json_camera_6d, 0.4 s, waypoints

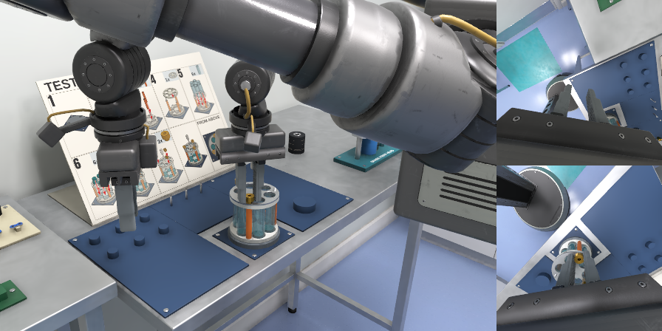R 2 51 855, -1 91 41, -96 10 -25, 17. L -167 70 678, -1 91 41, -14 -41 90, 29. Base. Camera 492, 1 -91 -42
{"right": {"position": [0.002, 0.051, 0.855], "rotation": [0.266, 0.402, -0.877, -0.964, 0.102, -0.245], "gripper": 0.017}, "left": {"position": [-0.167, 0.070, 0.678], "rotation": [-0.990, 0.048, -0.129, -0.137, -0.412, 0.901], "gripper": 0.029}, "base": [0.000, 0.000, 0.000]}

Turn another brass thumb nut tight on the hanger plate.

{"right": {"position": [0.002, 0.051, 0.854], "rotation": [-0.587, 0.330, -0.739, -0.810, -0.250, 0.531], "gripper": 0.000}, "left": {"position": [-0.167, 0.070, 0.678], "rotation": [-0.990, 0.048, -0.129, -0.137, -0.412, 0.901], "gripper": 0.029}, "base": [0.000, 0.000, 0.000]}
